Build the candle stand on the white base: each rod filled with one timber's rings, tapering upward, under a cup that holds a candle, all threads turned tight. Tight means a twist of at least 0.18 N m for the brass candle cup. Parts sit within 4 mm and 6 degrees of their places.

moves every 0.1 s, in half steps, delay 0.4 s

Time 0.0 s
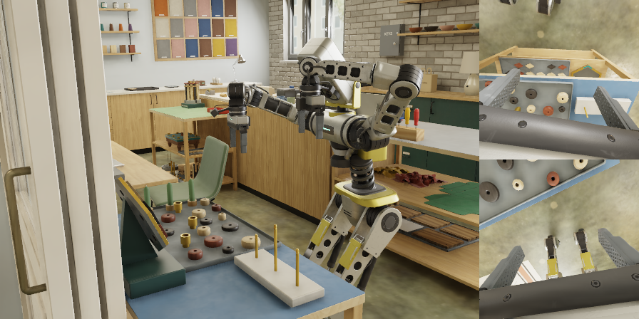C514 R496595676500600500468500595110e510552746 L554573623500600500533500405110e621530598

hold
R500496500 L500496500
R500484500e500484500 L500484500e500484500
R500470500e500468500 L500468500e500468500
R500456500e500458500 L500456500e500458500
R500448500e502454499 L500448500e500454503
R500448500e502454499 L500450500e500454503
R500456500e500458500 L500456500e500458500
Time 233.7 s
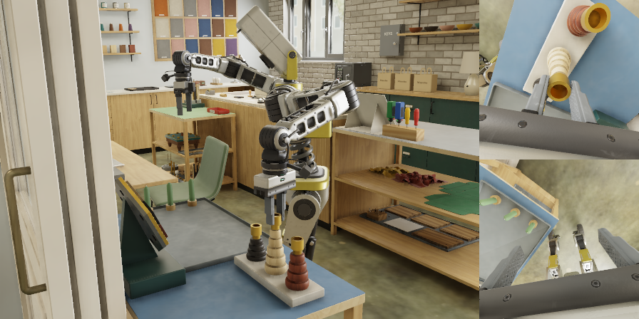C514 R442565724500600500520500598110e489523777 L519612533500600500423500436030e570539581

L500504500500596500500
L500504500500560500500
hold
hold
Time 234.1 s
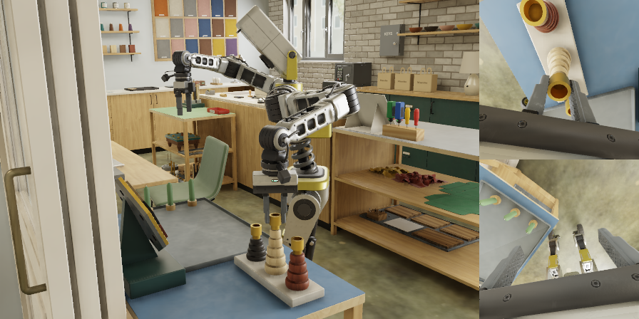C514 R442565724500600500520500598110e489523777 L519613533500600500403500523030e571542581

hold
L500502500500500500515
hold
hold
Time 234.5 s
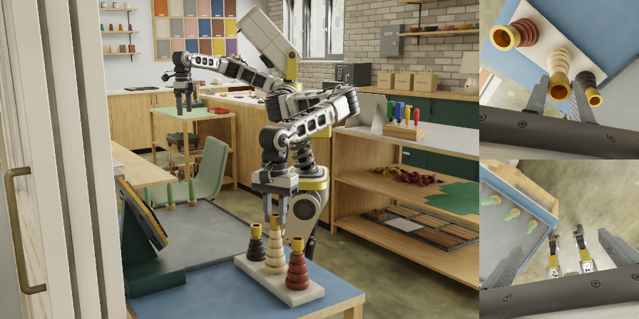C514 R442565724500600500520500598110e489523777 L519613533500600500417500556030e571542581

hold
hold
hold
L500500500500500500478
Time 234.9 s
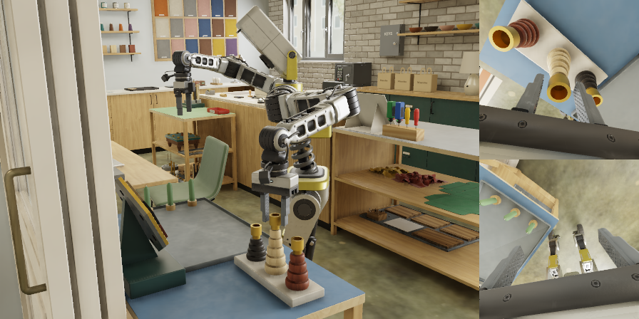C514 R442565724500600500520500598110e489523777 L519613533500600500417500556044e571542581

hold
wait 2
L501500502500504500500
L501500502500514500500
L500500500502518499500
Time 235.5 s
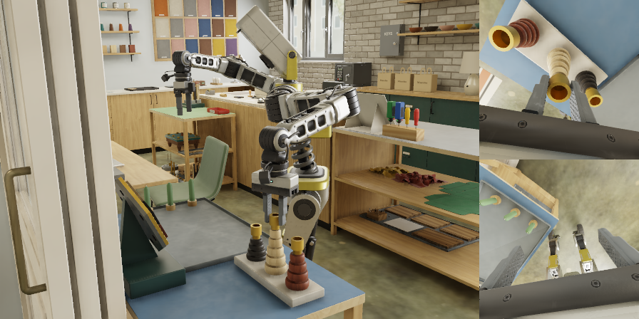C514 R442565724500600500520500598110e489523777 L519613533500600500417500556030e571542581

L500500500502516499500
L500500500500512500500
hold
hold
L500500500500504500515
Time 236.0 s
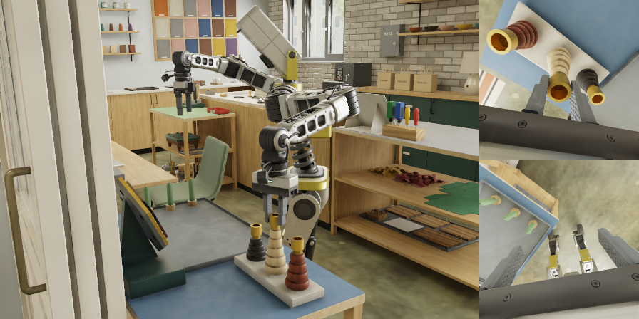C514 R442565724500600500520500598110e489523777 L519613533500600500421500562030e571542581

hold
hold
hold
hold
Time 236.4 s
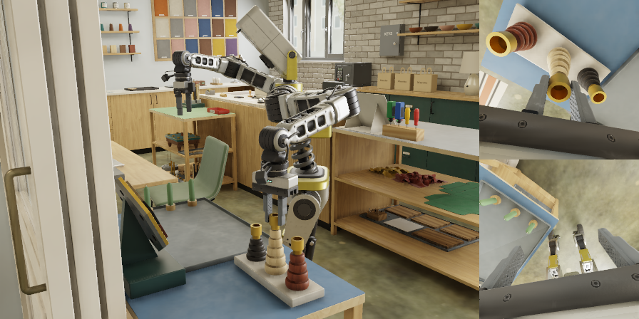C514 R442565724500600500520500598110e489523777 L519613533500600500423500564035e571542581

hold
L500476500
L498446501
L495418507
L485404517498500501500
L466410534497500502500
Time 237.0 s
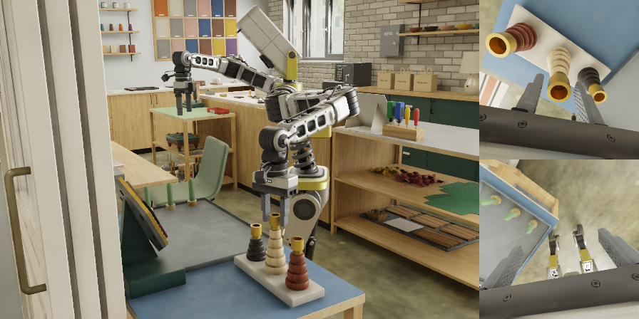C514 R442565724500600500520500598110e489523777 L519613533500600500424500565045e571543581

L448430553495500504492
L432464569495500504500e497492500
L424492578495500507500
L422512579495500507500
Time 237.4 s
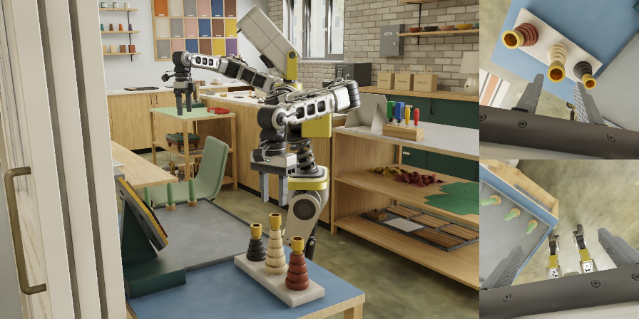C514 R442565724500600500520500598110e489523777 L517595536499600499424500565045e572535583

L423520580494500505500
L423522580494500505500
L422524579495500507500
L422524579495500507500
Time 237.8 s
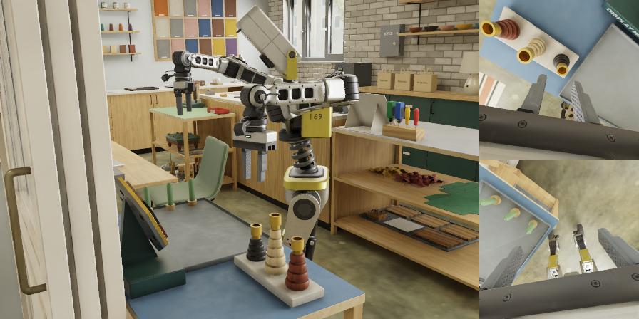C514 R442565724500600500520500598110e489522777 L504588549496600495424500565037e571534583

L424522578495500507500
L424522578495500507500
L423522580495500507500e411522471
L423522580495500507500e401534474
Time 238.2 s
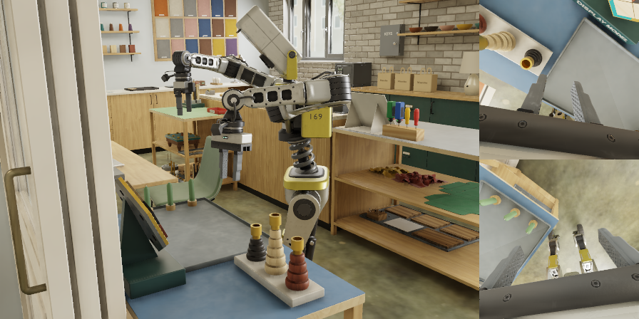C514 R442565724500600500520500598110e489522777 L488592566492599490424501565037e564533578

L425522579494500505500
L426522581495500504500
L427522582497500505500
L429522584
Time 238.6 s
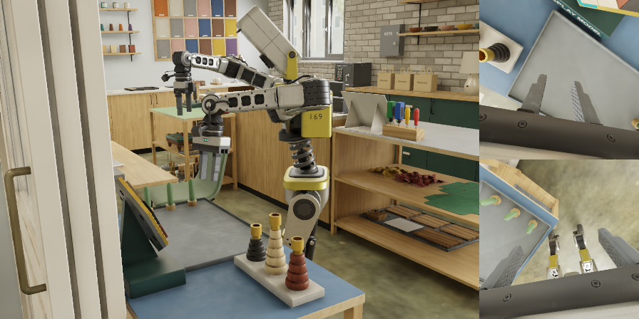C514 R442565724500600500520500598110e489523777 L469598586488598486424500565037e541538570

L430522585497500502500
L430522585
L431522587
L432522589
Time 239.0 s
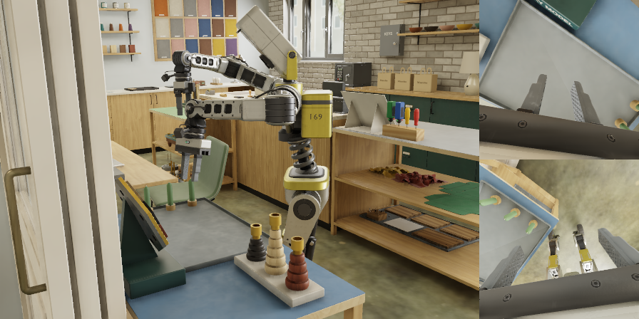C514 R442565724500600500520500598110e489522777 L455602601485597482424500565037e522546569

L433522590e407538566
L433522590502500499500
L435520592
L437520592503502500500
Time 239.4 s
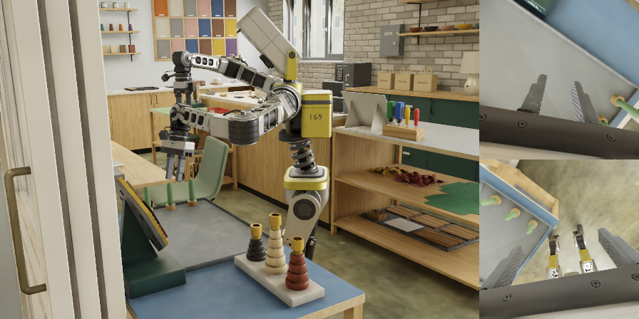C514 R442565724500600500520500598110e489522777 L439607622484597481424500565037e492563581

L436520591504502499500
L438524589
L443524586503500500500
L455526566503500500500
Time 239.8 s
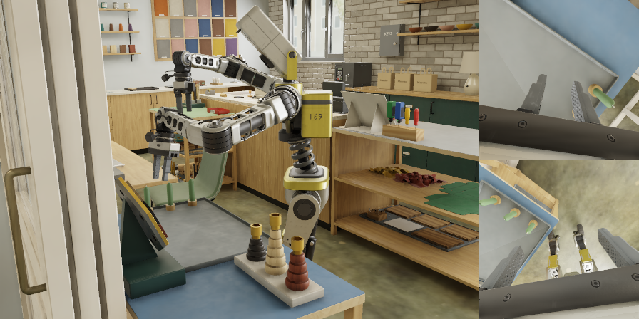C514 R442565724500600500520500598110e489522777 L426611640485597481424501565037e478568594

L471528541
L485518520
hold
hold
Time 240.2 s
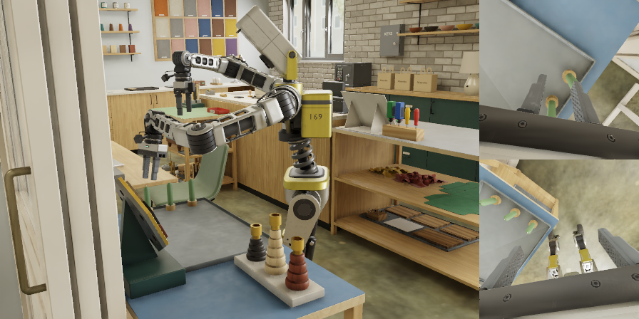C514 R442565724500600500520500598110e489522777 L412617661486598483424500565037e465572617

hold
L499522498
L499546498
L502560499
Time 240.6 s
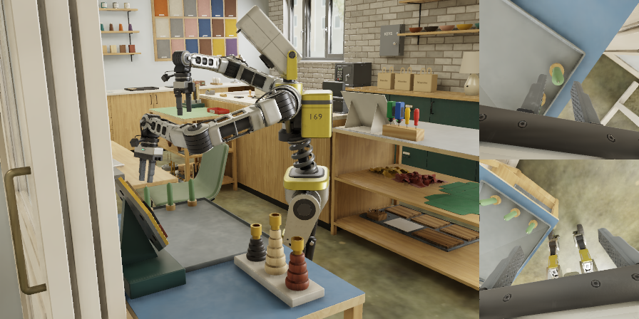C514 R442565724500600500520500598110e489522777 L409620665486598484424500565037e464572620

L501560502
L500552500
L500538500
L500522500
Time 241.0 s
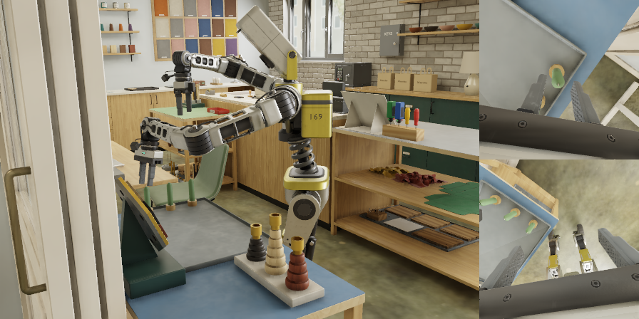C514 R442565724500600500520500598110e489522777 L409626665486598484424500565037e465576620

hold
hold
L500498500500500500476
hold
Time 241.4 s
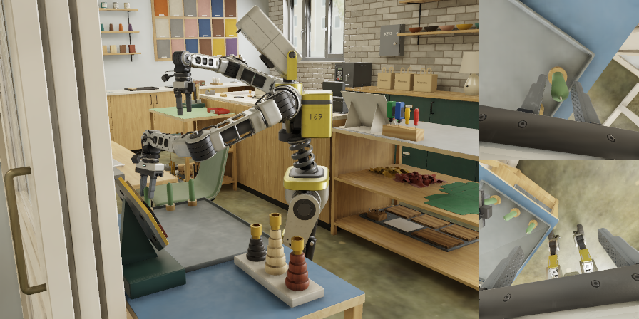C514 R442565724500600500520500598110e489522777 L409636665486598484424500565037e466579621

hold
hold
hold
hold
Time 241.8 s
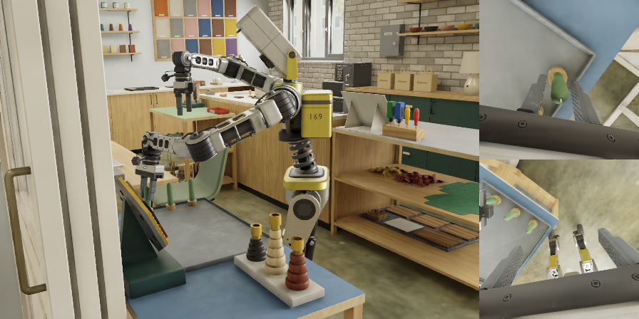C514 R442565724500600500520500598110e489522777 L409637665486598484424500565037e466579621

L500478500
L503450498
L510424490500496500500
L520412477500488500500
L538424455499478498500
